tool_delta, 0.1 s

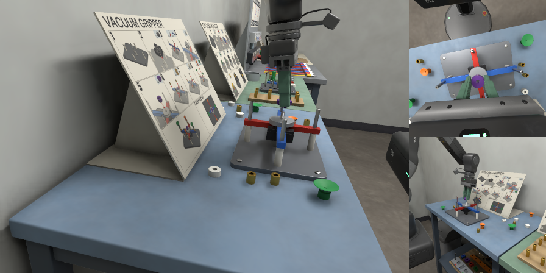R 180 139 602, 16 99 -6, -34 0 -94, 29. Camera 257, 2 36 93, 100 -5 0

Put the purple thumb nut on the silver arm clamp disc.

R500500502500500500492
